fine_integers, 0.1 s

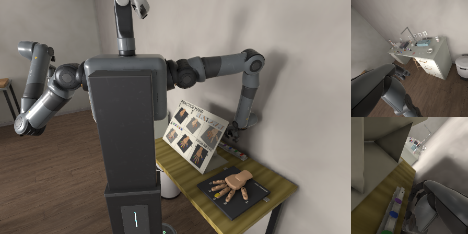R 292 -570 78, 7 -10 -99, 93 37 3, 12, tips 17 26 107, 26 66 109, 6 44 75, -13 40 67. L 374 450 440, 0 0 -100, -100 0 0, 96, tips 17 13 122, 29 -106 123, 6 -107 125, -18 -107 121. Base. Camera -716 -105 716, 91 -9 -42, -10 -99 0
29159,-57001,7800,17024,25015,-624,1223,1731,2629,10731,2571,6615,10896,560,4389,7459,-1309,4006,6661,37377,45018,44047,22205,-22211,1,9600,1686,1264,12196,2906,-10597,12349,560,-10690,12459,-1799,-10703,12099,0,0,0

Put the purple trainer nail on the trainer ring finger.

31643,-56069,5989,16954,24991,-677,1285,1721,2624,10731,2588,6668,10883,560,4391,7469,-1321,3997,6631,37356,45023,44039,22205,-22211,2,9600,1686,1263,12196,2906,-10597,12349,560,-10690,12459,-1799,-10703,12099,1,0,1
